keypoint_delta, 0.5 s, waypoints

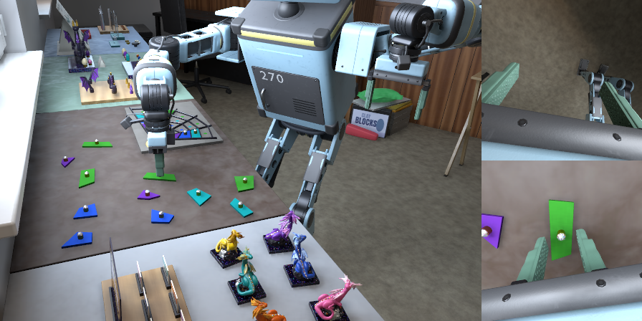R -211 556 1006, 0 100 0, -14 0 99, 40. L 384 338 945, 0 100 0, -84 0 55, 110. Base. Camera 1388, 1 46 89, 100 -3 0

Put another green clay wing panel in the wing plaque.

R500508500496500532505499468 L500500500 B500500500
